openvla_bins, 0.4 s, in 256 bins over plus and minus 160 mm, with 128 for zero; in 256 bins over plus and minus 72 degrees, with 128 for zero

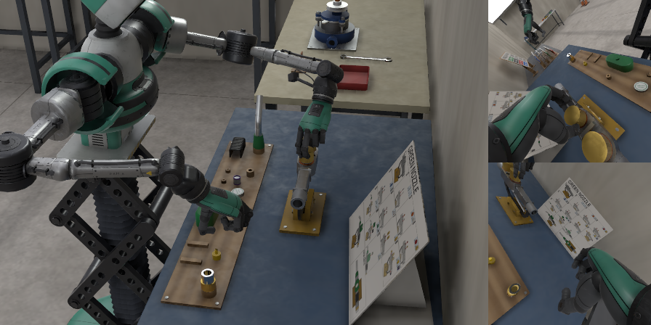R -40 153 1508, 3 85 52, 97 -15 18, 27, tips 16 17 107, 16 76 107, 6 44 74, -10 40 66, -21 39 60. L 176 -35 1906, 1 86 51, 45 -45 77, 32, tips 15 -24 124, 24 -73 126, 5 -70 125, -9 -40 58, -21 -40 53. Base. Camera 1969, -3 -85 -53

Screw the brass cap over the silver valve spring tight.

128 128 128 128 128 128 73 128 128 128 128 128 128 128 128 128 128 128 128 128 128 128 128 129 128 130 165 151 46 128 128 128 128 128 128 128 128 128 127 127 127 128 127 127 128 128 128
